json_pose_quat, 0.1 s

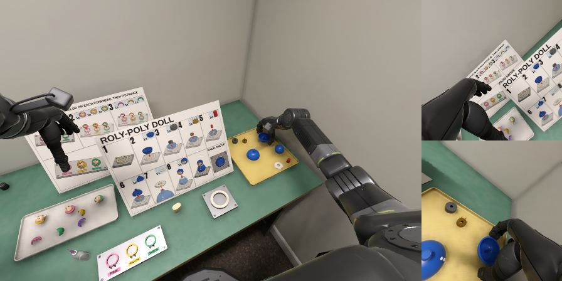R 567 -459 32, 0 0 -100, 100 6 0, 68, tips 15 5 125, 23 88 126, 6 89 125, -10 40 66, -22 39 60. L 440 195 342, 0 0 -100, -100 0 0, 96, tips 15 12 123, 21 -106 124, 4 -106 125, -13 -107 122, -28 -104 102. Base. Camera 68 -26 673, 64 -21 -74, -32 -95 0
{"right": {"position": [0.567, -0.459, 0.032], "rotation": [0.001, 0.684, 0.729, 0.001], "gripper": 0.068, "thumb": [0.015, 0.005, 0.125], "index": [0.023, 0.088, 0.126], "middle": [0.006, 0.089, 0.125], "ring": [-0.010, 0.040, 0.066], "little": [-0.022, 0.039, 0.060]}, "left": {"position": [0.440, 0.195, 0.342], "rotation": [0.000, -0.707, 0.707, 0.001], "gripper": 0.096, "thumb": [0.015, 0.012, 0.123], "index": [0.021, -0.106, 0.124], "middle": [0.004, -0.106, 0.125], "ring": [-0.013, -0.107, 0.122], "little": [-0.028, -0.104, 0.102]}, "base": [0.000, 0.000, 0.000]}

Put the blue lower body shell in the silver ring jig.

{"right": {"thumb": [0.015, 0.006, 0.125], "index": [0.023, 0.087, 0.126], "middle": [0.006, 0.088, 0.125], "little": [-0.021, 0.039, 0.060]}, "left": {"rotation": [0.001, -0.707, 0.707, 0.001]}}
